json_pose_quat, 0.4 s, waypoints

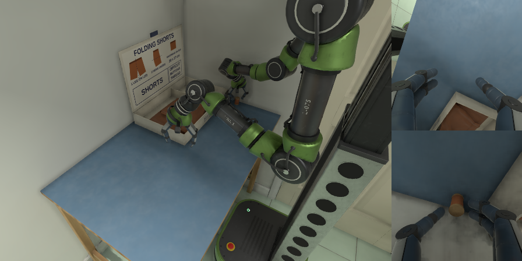R 457 -458 51, 1 -21 -98, 91 40 -8, 43, tips 0 -30 145, 12 29 146, -12 29 147. L 428 209 216, 0 1 -100, 91 42 0, 70, tips 0 45 146, 12 -43 147, -12 -43 147. Base. Camera 46 737 822, 39 -66 -65, -85 -52 2
{"right": {"position": [0.457, -0.458, 0.051], "rotation": [0.063, 0.542, 0.833, -0.087], "gripper": 0.043, "thumb": [0.000, -0.030, 0.145], "index": [0.012, 0.029, 0.146], "middle": [-0.012, 0.029, 0.147]}, "left": {"position": [0.428, 0.209, 0.216], "rotation": [0.003, -0.537, -0.844, -0.002], "gripper": 0.070, "thumb": [0.000, 0.045, 0.146], "index": [0.012, -0.043, 0.147], "middle": [-0.012, -0.043, 0.147]}, "base": [0.000, 0.000, 0.000]}

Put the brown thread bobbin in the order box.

{"right": {"position": [0.457, -0.458, 0.040], "rotation": [0.058, 0.542, 0.834, -0.085], "thumb": [0.000, -0.031, 0.145]}, "left": {"index": [0.012, -0.044, 0.146]}}
